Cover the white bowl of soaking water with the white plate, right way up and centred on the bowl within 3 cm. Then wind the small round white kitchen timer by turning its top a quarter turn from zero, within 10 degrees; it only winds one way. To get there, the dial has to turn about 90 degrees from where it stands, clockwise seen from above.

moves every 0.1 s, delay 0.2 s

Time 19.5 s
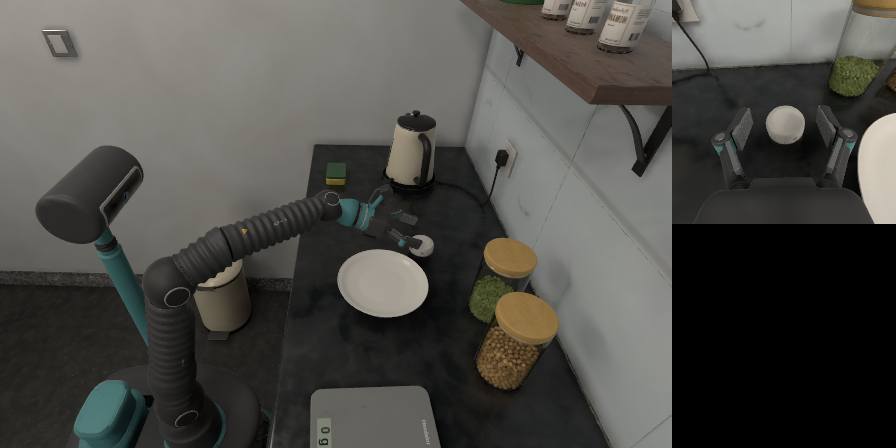C539 R551652435595531495495500400081e416642384

R510515499
R508512499
R505508499
R502504500
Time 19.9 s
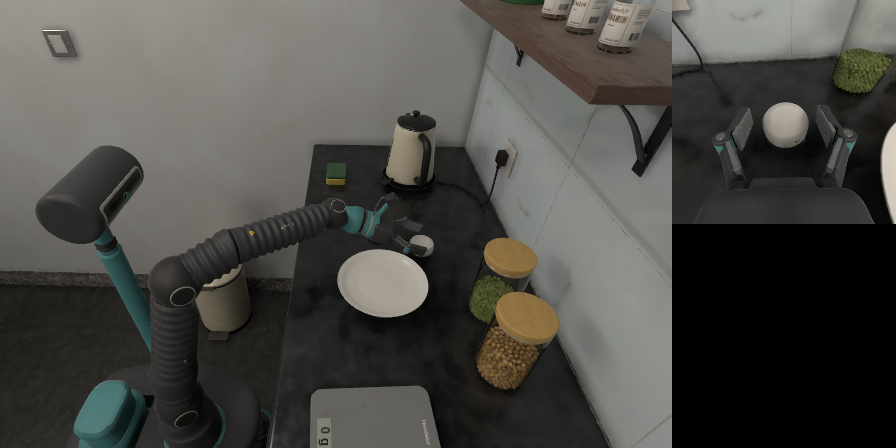C539 R554658434595531495495500400079e418643385

hold
R500500500
R500500500500500500460
R500500500500500500460
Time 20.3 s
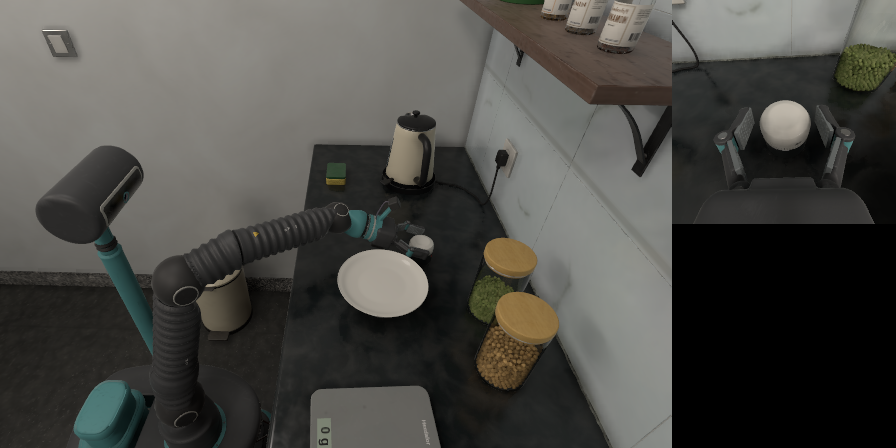C539 R556660434595531495495500400078e419643386

R500500500500500500460
hold
R500500500500500500460
R500500500500500500460
R500500500500500500490
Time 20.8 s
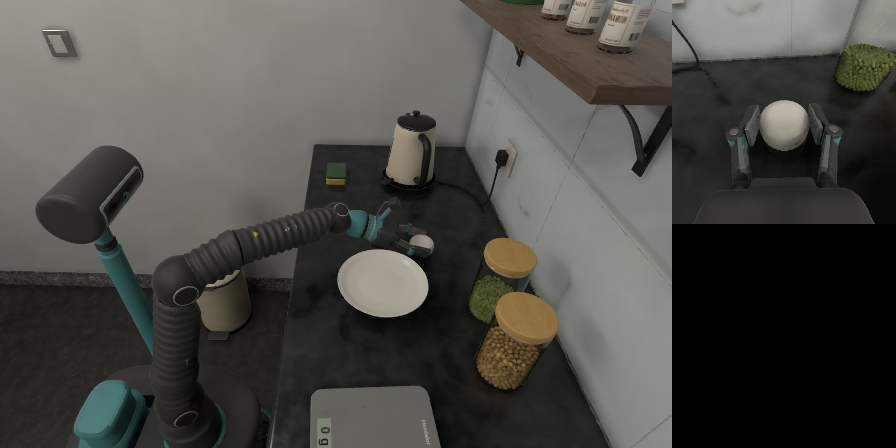C539 R556660434595531495495500400061e419643386

R500500500500500500490
R500500500500500500490
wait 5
R501505499
R502509499
R502510499500503501500
R502510499500508501500
R502510499500513502500
